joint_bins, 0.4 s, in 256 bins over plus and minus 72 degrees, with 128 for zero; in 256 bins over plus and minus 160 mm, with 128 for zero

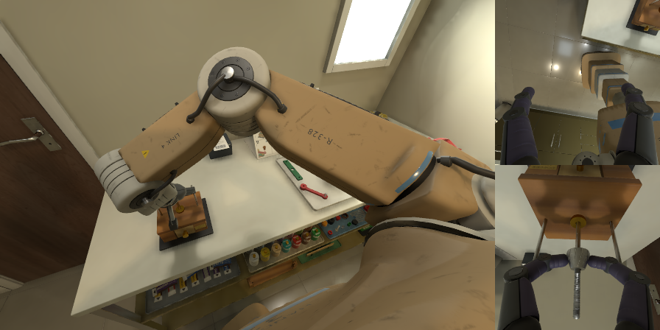R joints 109 -14 -123 83 -69 -13 114, 502 -66 149, 59 -16 -79, 27 96 0, 25, tips 0 -20 130, 0 21 131. L joints 170 21 -144 100 -75 66 -129, 317 300 437, 0 0 -100, 0 -100 0, 126, tips 0 75 146, 0 -74 147. Torso joints 517. Base. Head -36 42. Camera 88 -47 593, 60 -44 -67, -58 -81 0

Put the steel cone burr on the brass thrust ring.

111 129 130 119 127 114 122 20 128 128 128 128 128 128 128 128 128 128 128 128 128 255 128 128 128 128 128 128 128 128 128 128 128 128
